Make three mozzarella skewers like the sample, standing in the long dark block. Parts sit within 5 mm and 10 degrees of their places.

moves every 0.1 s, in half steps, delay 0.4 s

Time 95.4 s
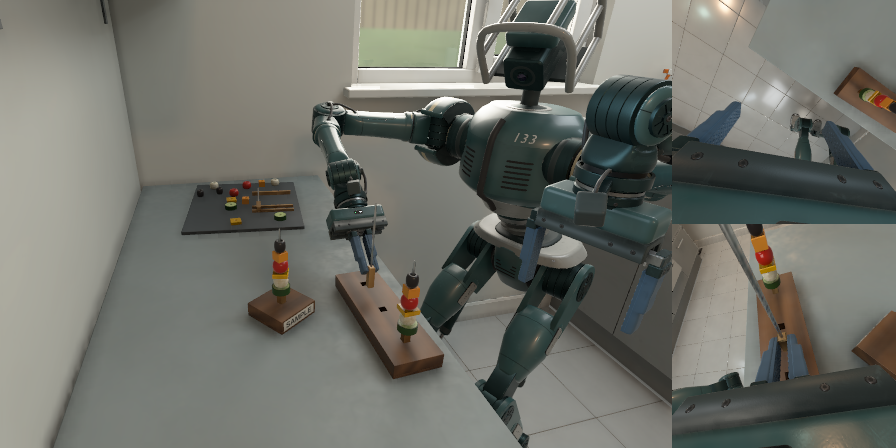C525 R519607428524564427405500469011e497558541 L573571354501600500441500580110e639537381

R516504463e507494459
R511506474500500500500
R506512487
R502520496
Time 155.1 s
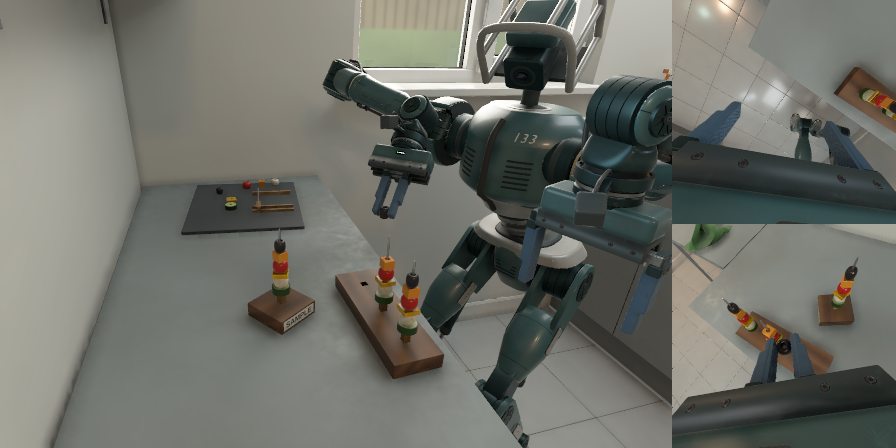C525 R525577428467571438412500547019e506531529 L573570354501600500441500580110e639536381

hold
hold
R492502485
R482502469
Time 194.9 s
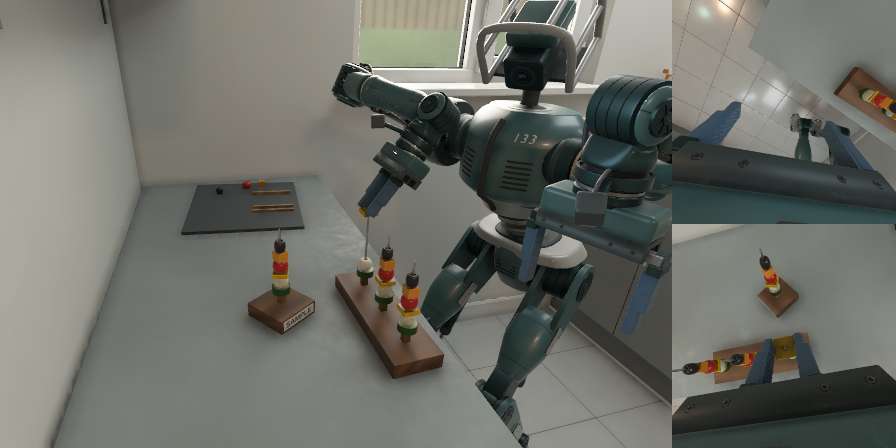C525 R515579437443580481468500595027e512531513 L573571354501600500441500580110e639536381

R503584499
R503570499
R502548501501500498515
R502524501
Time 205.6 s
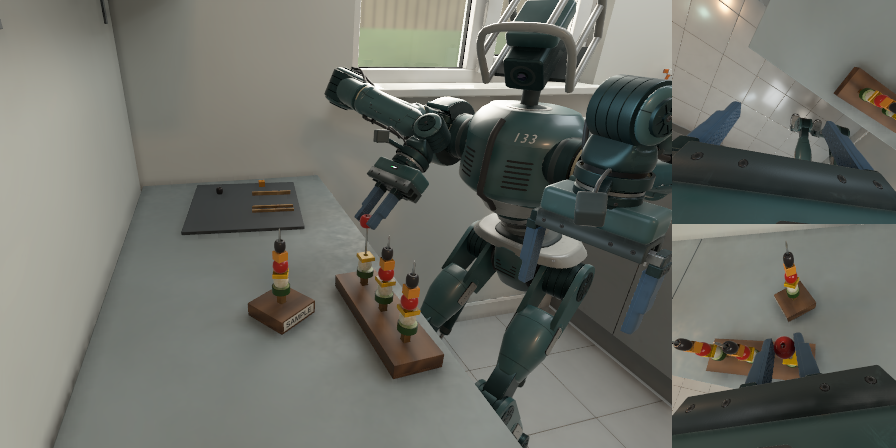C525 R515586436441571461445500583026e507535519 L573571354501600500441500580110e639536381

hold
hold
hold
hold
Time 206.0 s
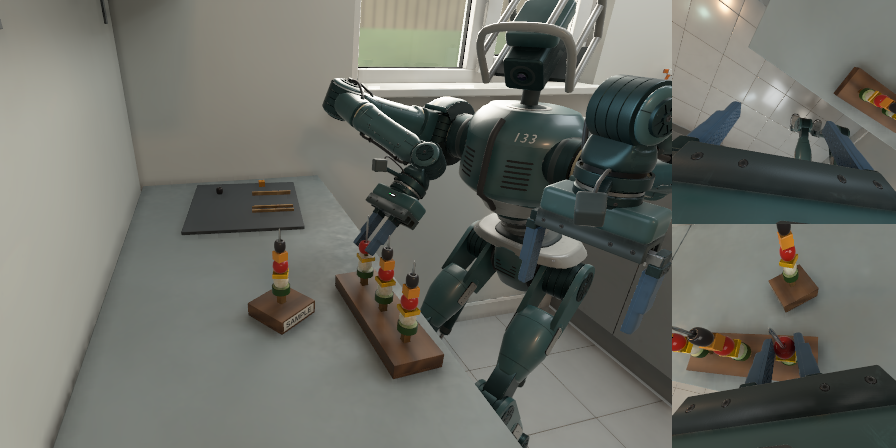C525 R515599436441571461445500583031e506540517 L573571354501600500441500580110e639536381

R513484509
R530464521
R544442538
R545432554501502498493
R507446580504506497500
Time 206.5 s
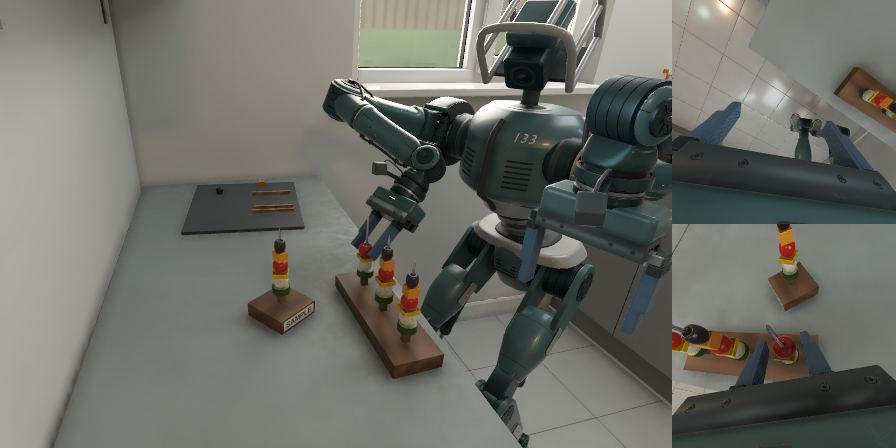C525 R515600436441571461444500583042e506541516 L573571354501600500441500580110e639536381

R464470603505510494500e478484603
R435488613504512491500e475502631
R425496614504514491500e481518640
R421500613506514492500e492530641
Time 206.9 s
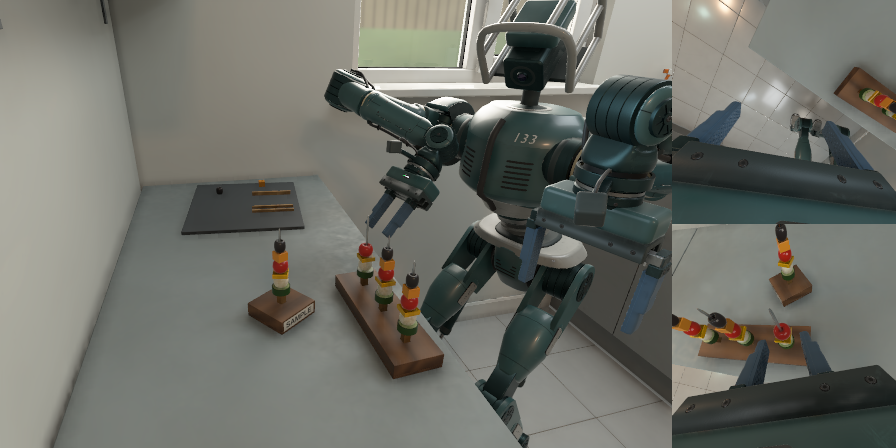C525 R523589444441571461445500583040e507534520 L573571354501600500441500580110e639536381

R420502612506512492500e506536644
R420500612506512492500e520540640
R421500613504514491500e531546634
R422500611504514493500
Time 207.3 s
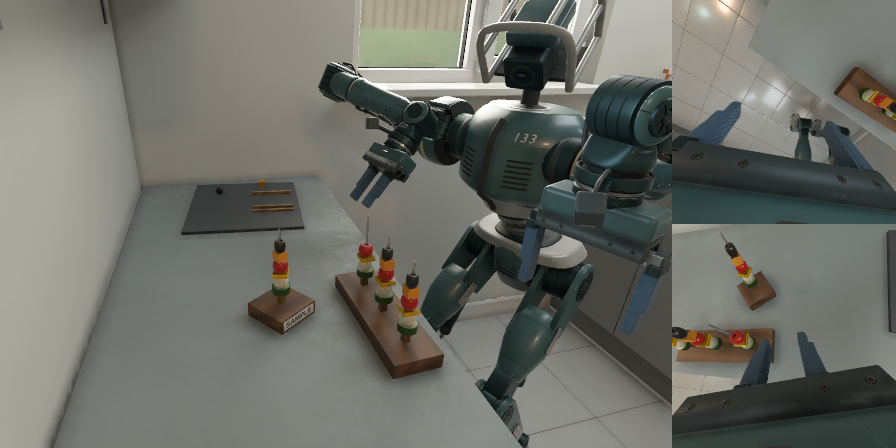C525 R510585470443576469453501588035e502536554 L573571354501600500441500580110e639536381

R424500612504512493500
R426502613504512493500
R428508614504510493500
R430514613504508496500
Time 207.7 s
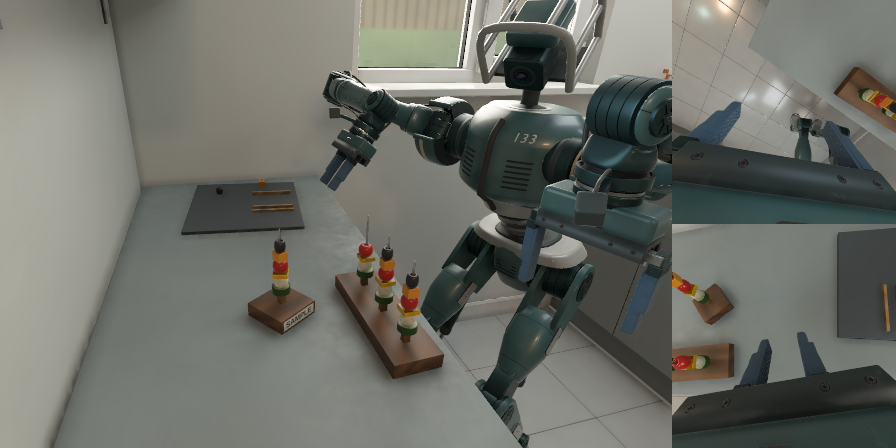C525 R495585491445580475460501592035e506543576 L573570354501600500441500580110e639536381

R432516614504508497500
R436522615502506496500
R439526617502506496500
R441530618e553538533
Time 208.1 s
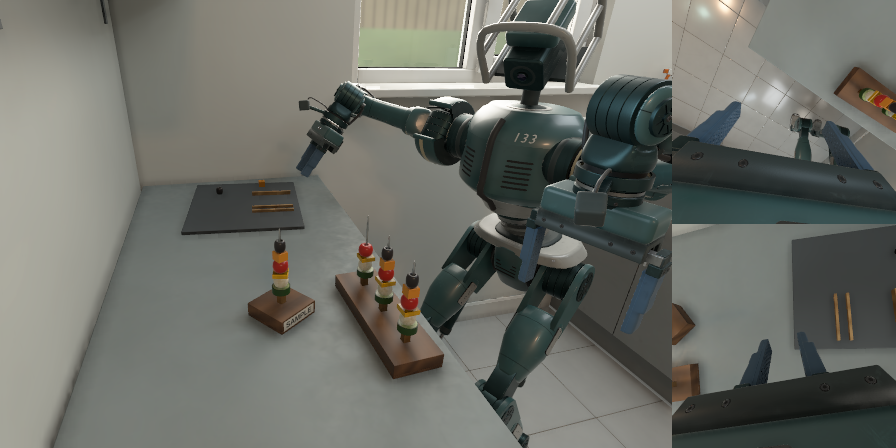C525 R479586515448584481467501594035e517555597 L573571354501600500441500580110e639536381

R445530615503502499500e547536528
R445532615503502499500e538532519
R444532617501504498500e530520515
R444532617e523508512
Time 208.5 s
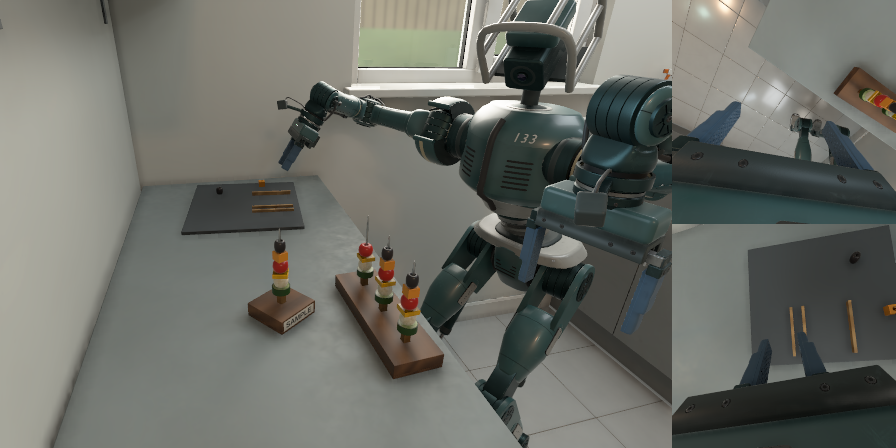C525 R465591540451586485472501596035e529565609 L573571354501600500441500580110e639536381

R445536614e509504504
R452544601502502501500e502502501
R461556583503504499500e498500499
R475558550e498500499
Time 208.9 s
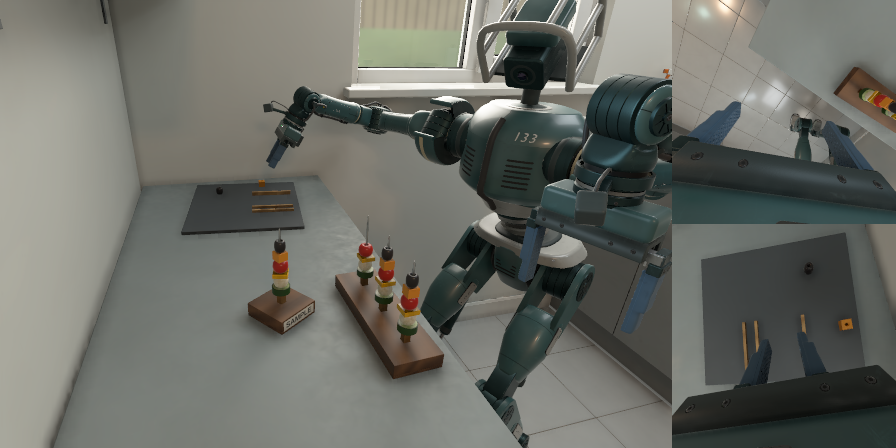C525 R453598565451586486474501596035e538571614 L573571354501600500441500580110e639536381

R488550519e500502500
R498530504
hold
hold
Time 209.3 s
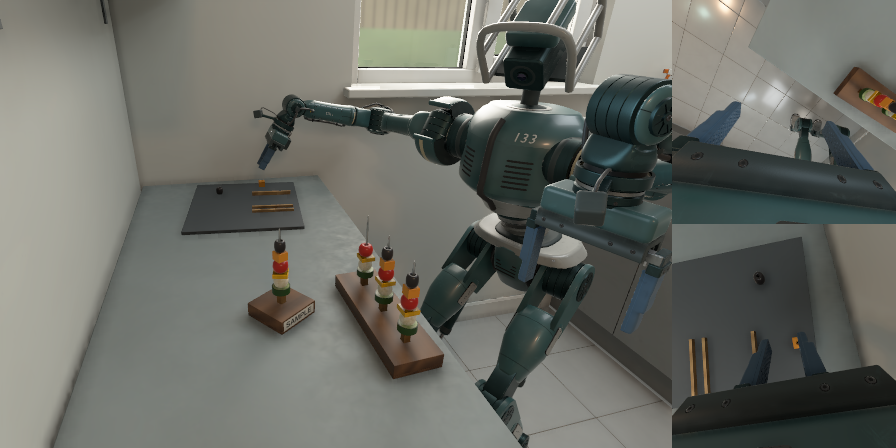C525 R442608587452587488475500597035e539572615 L573570354501600500441500580110e639536381

R499500497
R499502497500500500497
R499510497
R501520498497502501500
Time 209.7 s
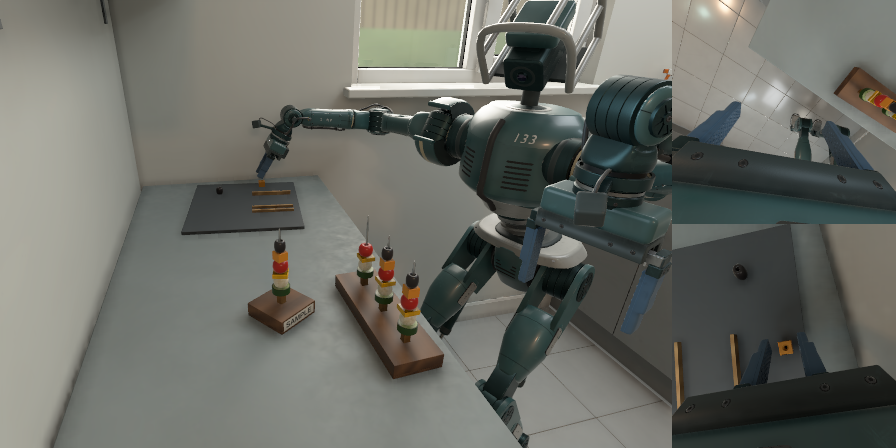C525 R441615590452587488476500597035e539572615 L573571354501600500441500580110e639536381

R500528500497502501497
R500530500
R498522499500500500497
R500514500
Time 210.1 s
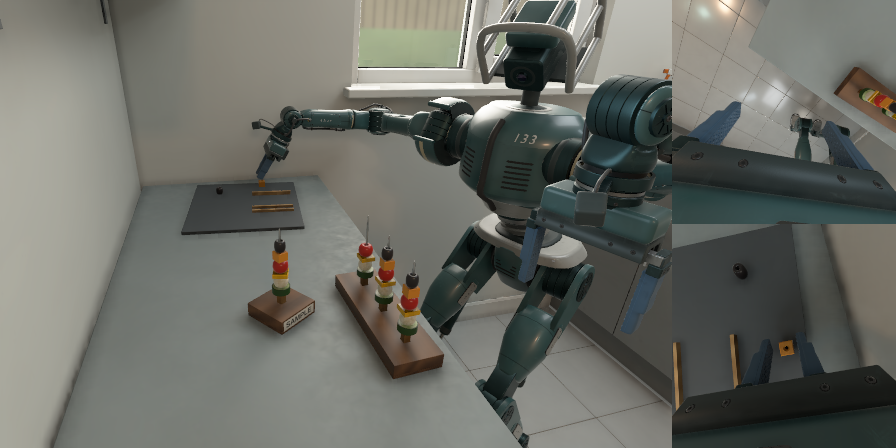C525 R441616589452587488476500597032e539572615 L573571354501600500441500580110e639536381

R500506500500500500497
hold
R500500500500500500497
hold
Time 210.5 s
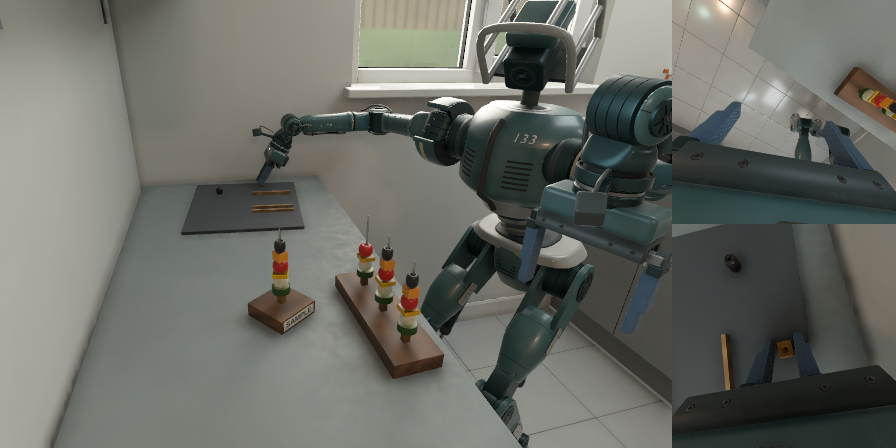C525 R441622589451587488477501597026e540572615 L573571354501600500441500580110e639536381

R500500500500500500497
hold
R500490500
R501468498
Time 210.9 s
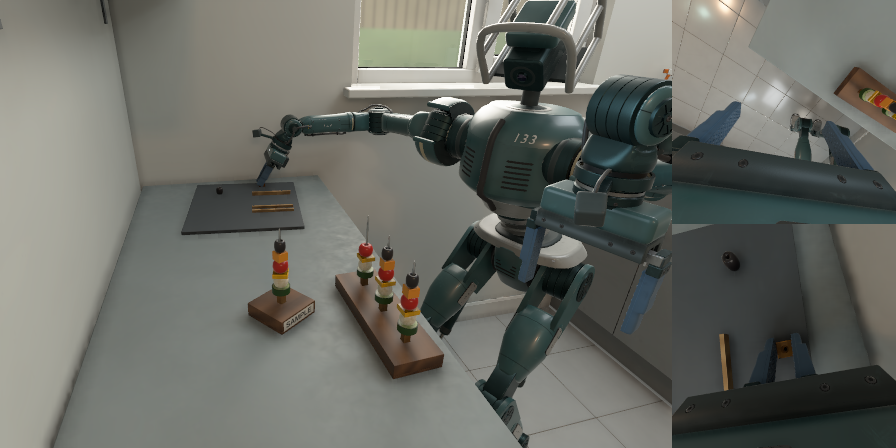C525 R441622589452587488477501597020e540572615 L573571354501600500441500580110e639536381

R504442493
R509416482e495500497
R521408462e493502496
R538416434e496500498
R549438411500498500500e495498497
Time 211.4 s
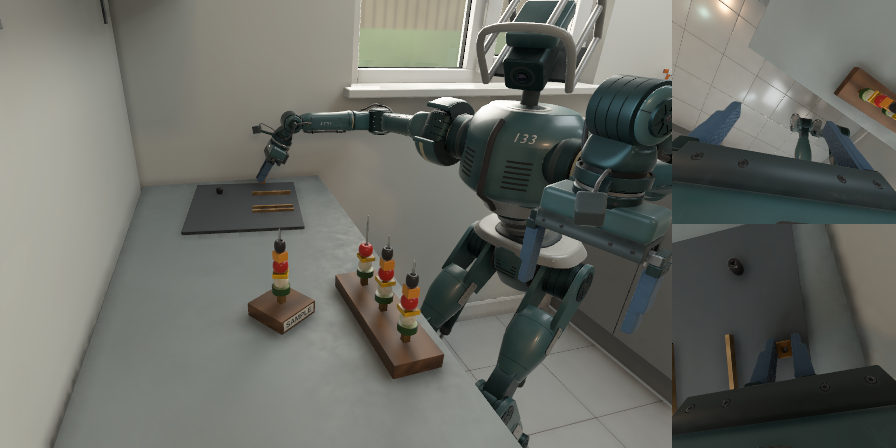C525 R441616589451587488477501597019e540572615 L573571354501600500441500580110e639536381

R556462396e489494495
R560478389500498500500e484490492
R562486386e477488488
R562484386500498500500
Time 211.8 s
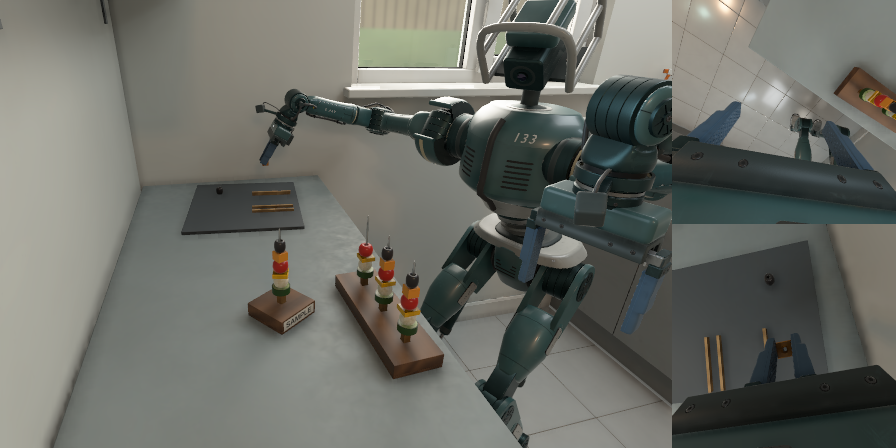C525 R448598576451587488476501597019e539572615 L573571354501600500441500580110e639536381

R562486386501496498500
R563486386499496497500
R563486386
R562484386498498499500
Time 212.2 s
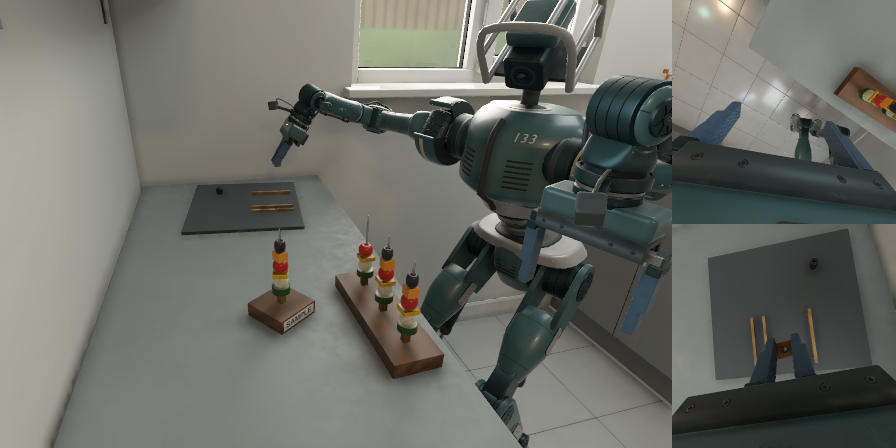C525 R460594555451586488476500597019e536570613 L573571354501600500441500580110e639536381

R562484386
R561484387500498500500e433440424
R563486388501496498500e436434412
R563484388e443432400
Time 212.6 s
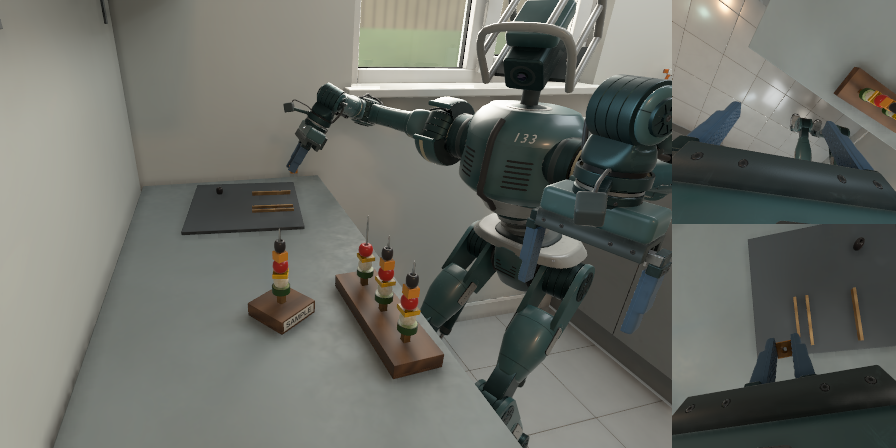C525 R474591530452587487474500597019e526563607 L573571354501600500441500580110e639536381

R563484388498498499500
R561484387498498499500
R562484386
R562484386498498499500e485450369
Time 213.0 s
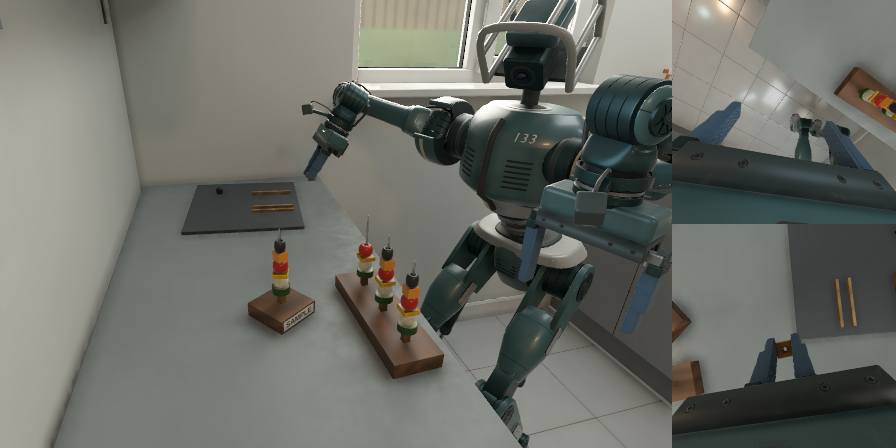C525 R489587503452587487472499596019e509547584 L573570354501600500441500580110e639536381

R563484386498496499500e499456368
R563484388e511462371
R563484388
R561484392500496500500
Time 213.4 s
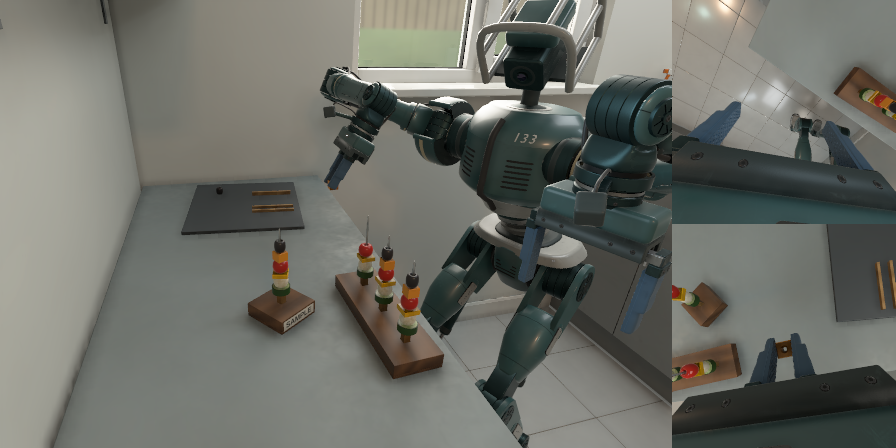C525 R500583482452587486471500596019e503538564 L573571354501600500441500580110e639536381

R558486397
R548488412
R537490436
R522492460498498499500
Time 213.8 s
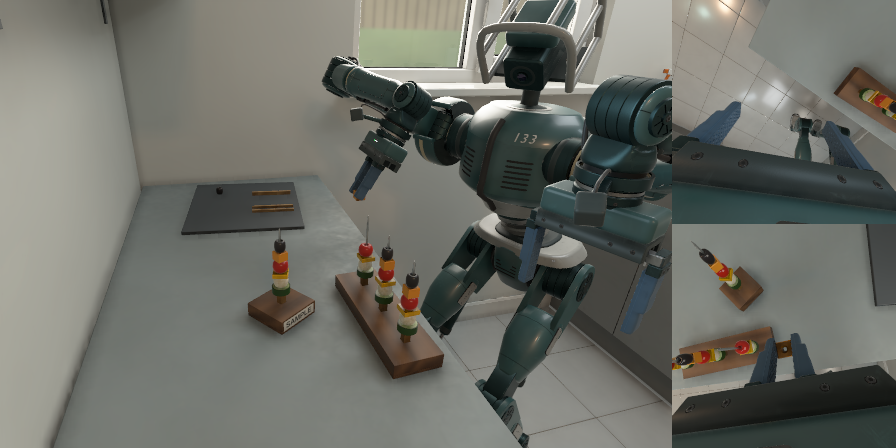C525 R514580457453587485470500595019e505529535 L573571354501600500441500580110e639536381

R509496482
hold
hold
R485500495
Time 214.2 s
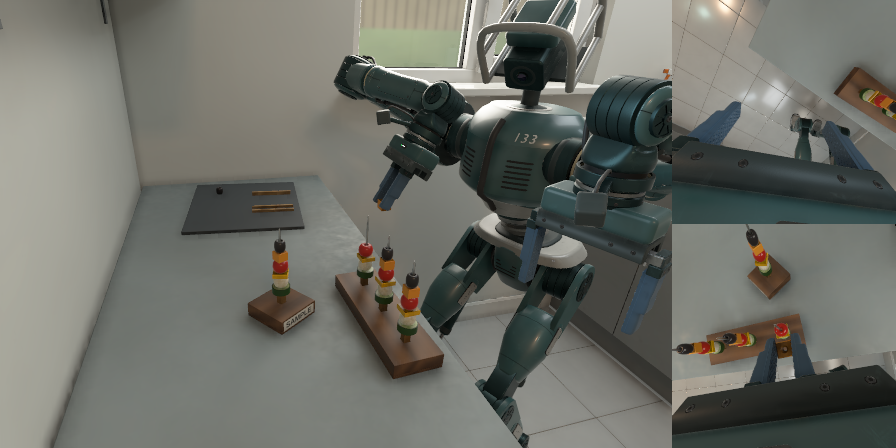C525 R524577441453587485469499595019e513527515 L573571354501600500441500580110e639536381

R471500490
R461500489
R461502489
R470506492
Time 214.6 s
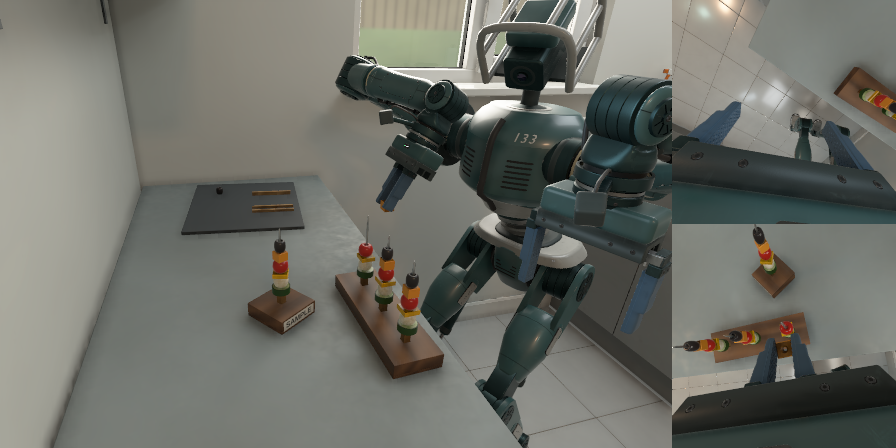C525 R524577439453587484468500595019e514527513 L573571354501600500441500580110e639536381

R485510495
R495514497
R498524499
R500544500
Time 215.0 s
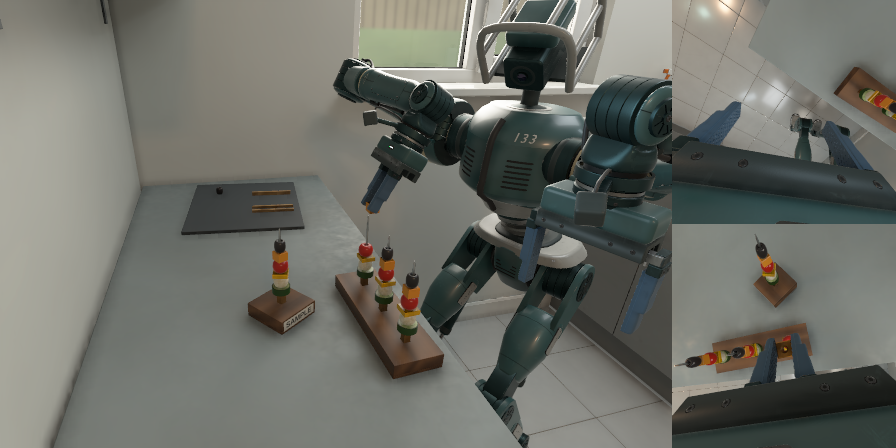C525 R516577437453587484468500595019e513529514 L573571354501600500441500580110e639536381

R500558500
R502558501
R502548501e496514494
R500532500
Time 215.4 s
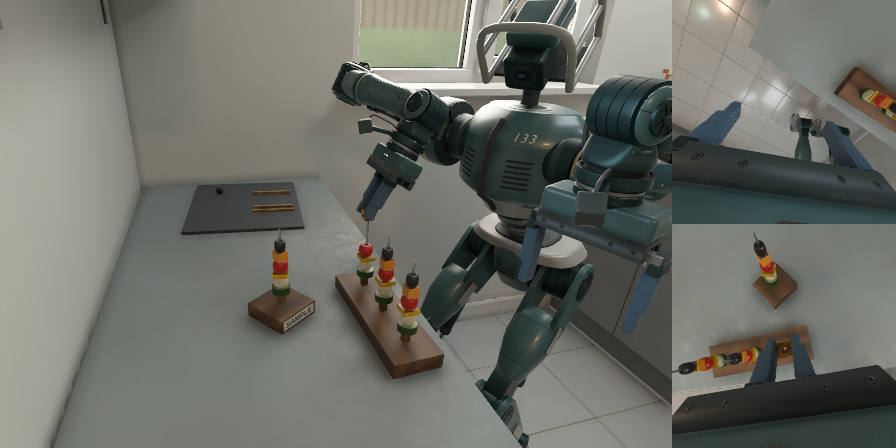C525 R515582436453587484468500595019e512531514 L573571354501600500441500580110e639536381

R500518500500500500514
R500510500
hold
hold
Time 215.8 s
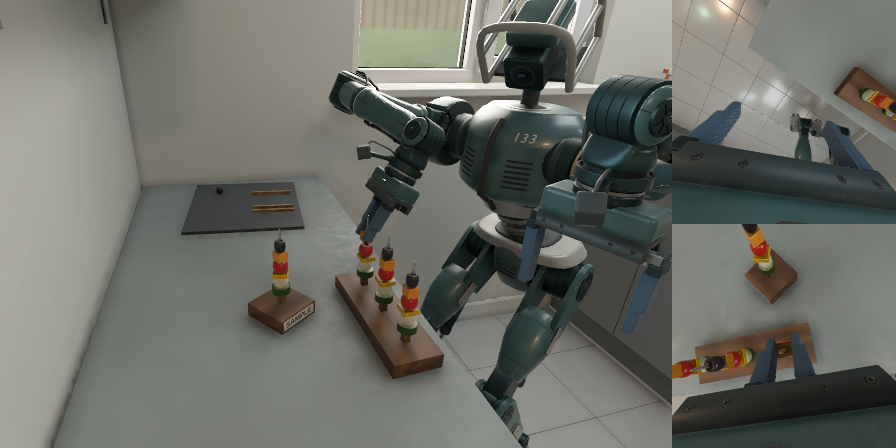C525 R515593436453587484468500595019e510535512 L573570354501600500441500580110e639536381

R500498500
hold
hold
hold
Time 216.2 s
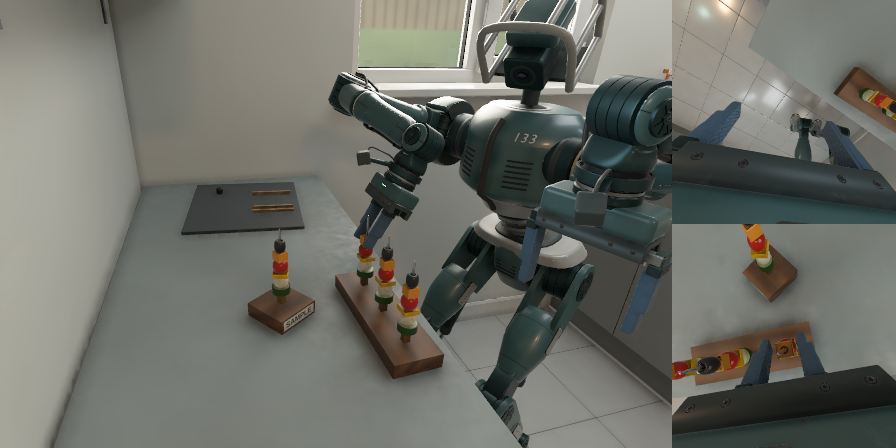C525 R515595436453587484468500595033e510536512 L573571354501600500441500580110e639536381

R512482504
R523460512500500500503
R530438526
R520432546499500502500
R480460571500498504500
R439496590500496504500
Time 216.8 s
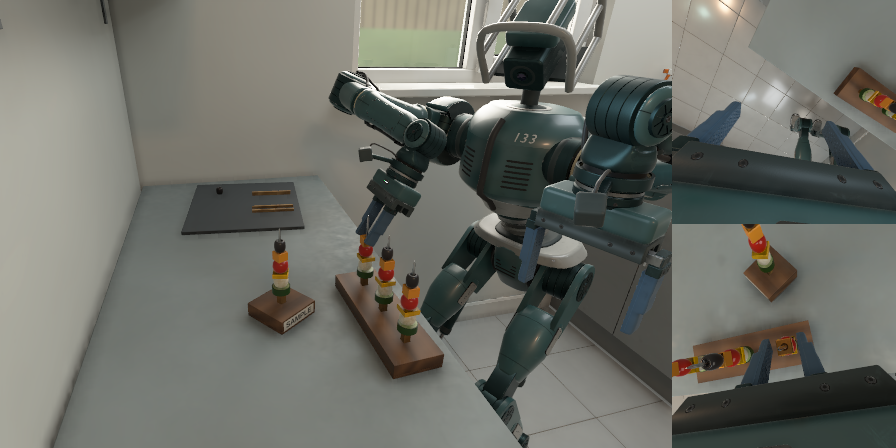C525 R516592437453587484468500595033e510536512 L572571354501600500441500580110e639536381

R417518599497496505500
R414522600497498505500e470526626
R415522598499498506500e484528626
R416520597499496506500e495534627
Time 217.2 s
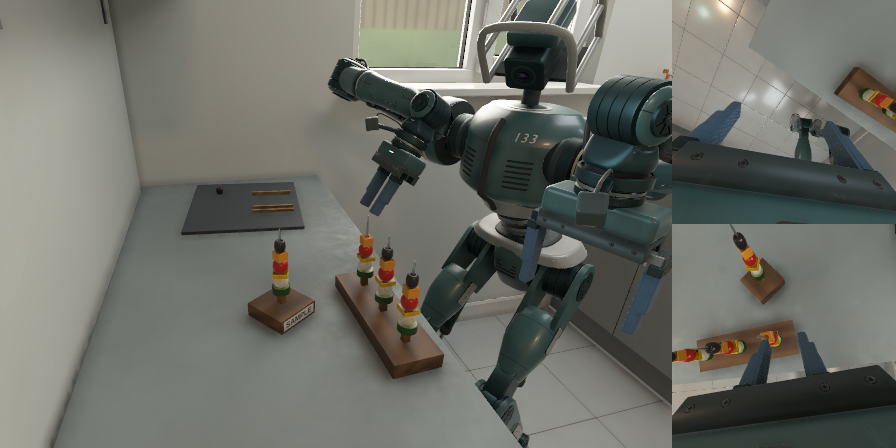C525 R516582449451586483467500594036e509529521 L573571354501600500441500580110e639536381

R416520597499496506500
R415520598499498506500
R415522598500498504500
R413520597498498504500
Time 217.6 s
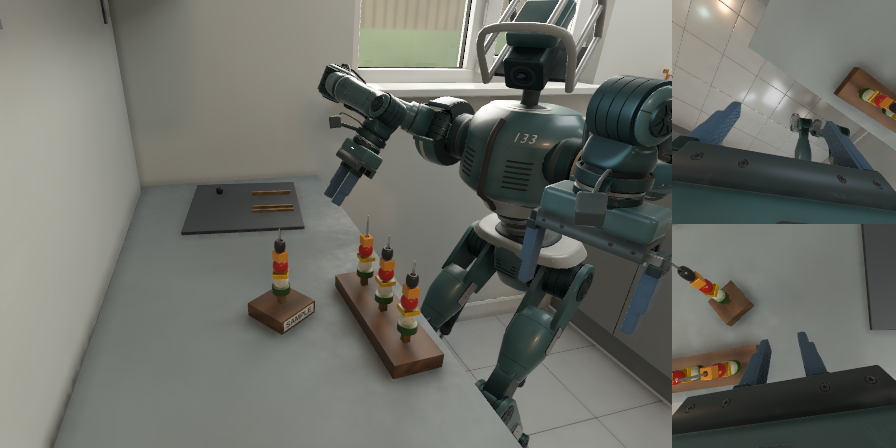C525 R498586470448583480465500594036e502535548 L573571354501600500441500580110e639536381

R413520597497496505500
R415520598498496508500
R415520598499498506500
R415520598497498505500
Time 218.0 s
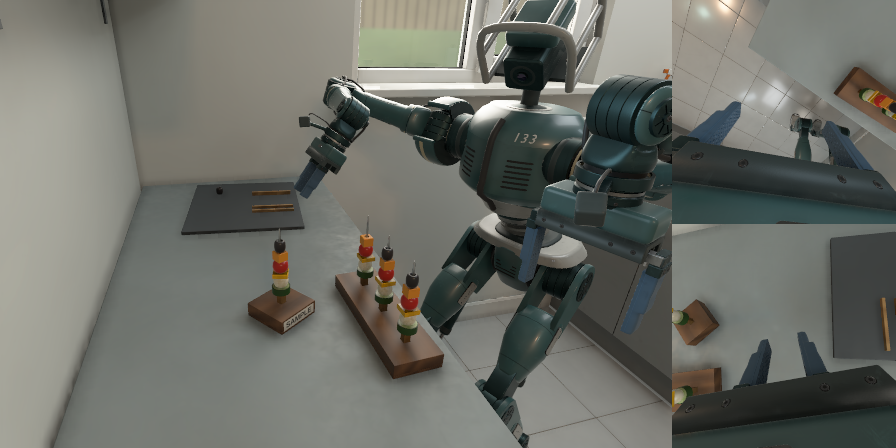C525 R479591491446581478462500593036e505546575 L573571354501600500441500580110e639536381

R415520598497496505500
R415520598499496506500
R416520597499498506500
R415520598499498506500
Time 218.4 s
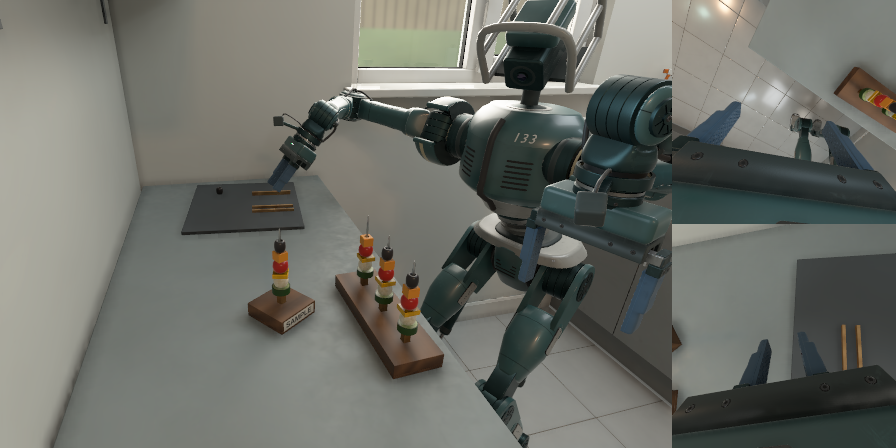C525 R461596512444579475460500592036e514557595 L573571354501600500441500580110e639536381

R415520598497496505500
R415520598497496505500
R416520597497496505500
R418520593499496506500
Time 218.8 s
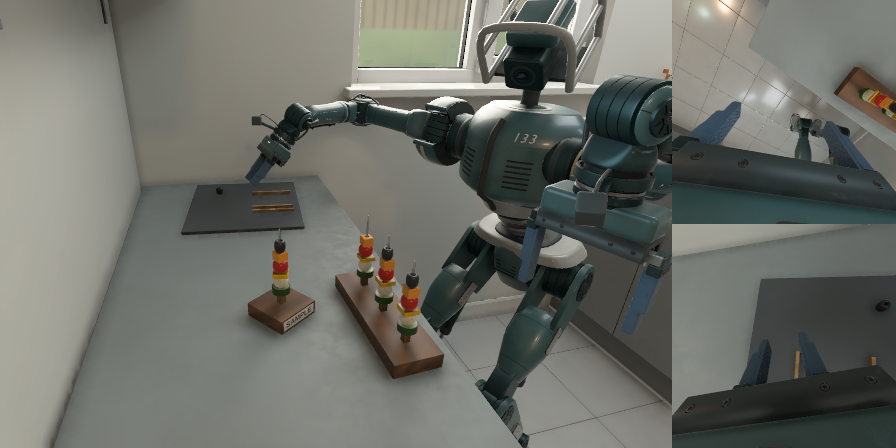C525 R442600534441576472458500591036e523562604 L573571354501600500441500580110e639536381

R423524587499498506500
R433530576497498505500e470490474 Le502500501
R455538549
R478536522
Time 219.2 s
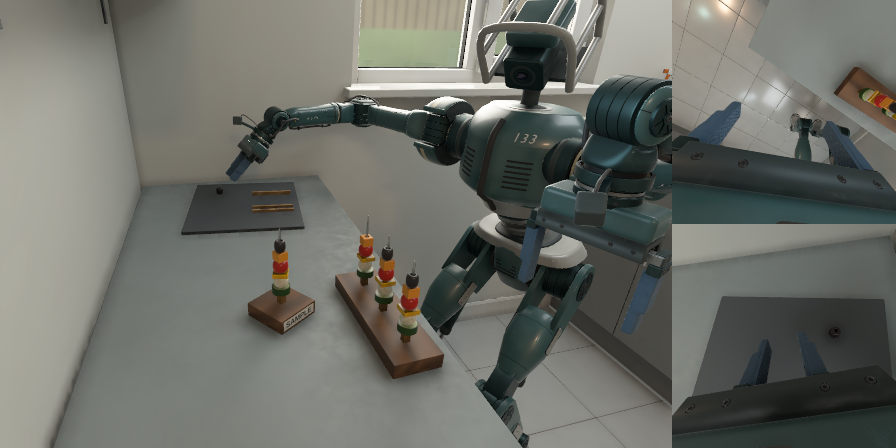C525 R424605555439573469455501589036e524563605 L573571354501600500441500580110e639536381

R495530506502500501500
hold
hold
hold
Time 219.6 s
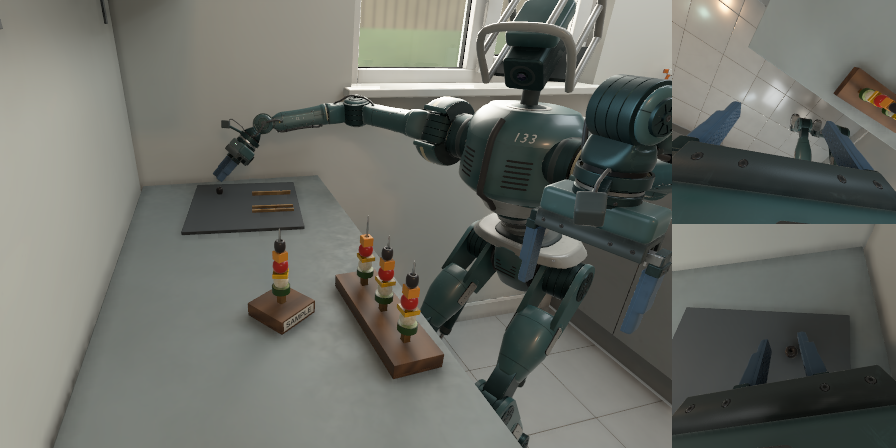C525 R412612569438571467454501589036e519562600 L573571354501600500441500580110e639536381

R501512498500500500497
R501524498
R499532497501498498500
R498532499501498498497
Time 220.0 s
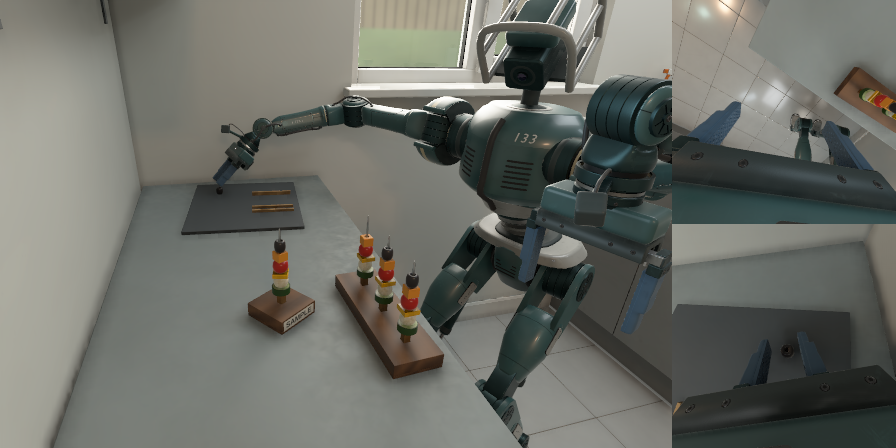C525 R411614569437571467454500589036e518562600 L573571354501600500441500580110e639536381

R501524498
R500512500500500500497
R500504500
R500502500500500500497
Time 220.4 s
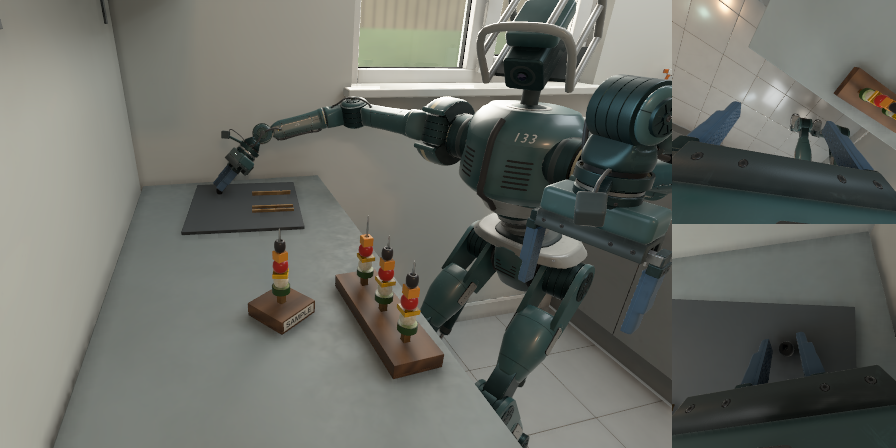C525 R411619569438571467453500588031e518563599 L573571354501600500441500580110e639536381

hold
R500500500500500500497
hold
R500500500500500500497
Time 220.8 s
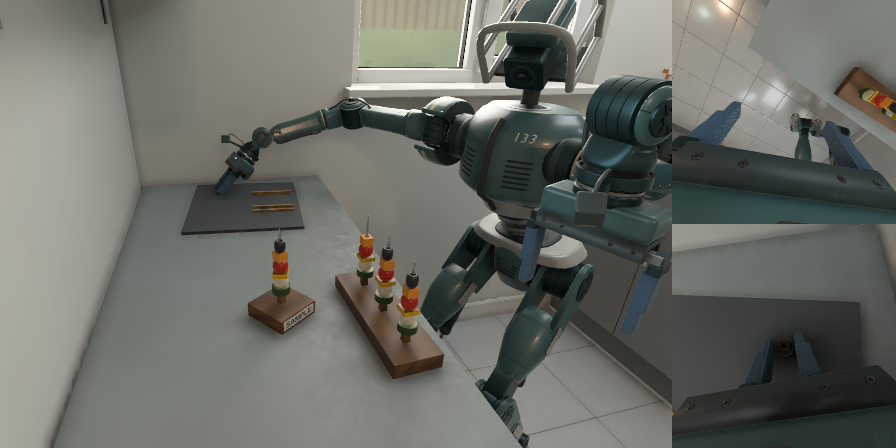C525 R411622569438571467453500588025e517563598 L573571354501600500441500580110e639536381

hold
R500492500
R500474500500500500497
R503448499
